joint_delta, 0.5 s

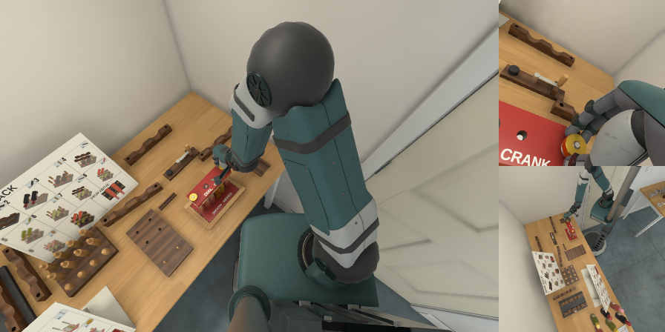R joints -42 33 139 -29 8, 359 300 198, -5 8 -100, 81 58 1, 16, tips 10 28 124, 26 58 126, 7 61 125. Torso joints 798. Base. Head 4 64. Camera 3 177 929, 44 3 -90, 6 -100 0

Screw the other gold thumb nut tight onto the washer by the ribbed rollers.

R508510512469611487t513531488i493480491m498483492
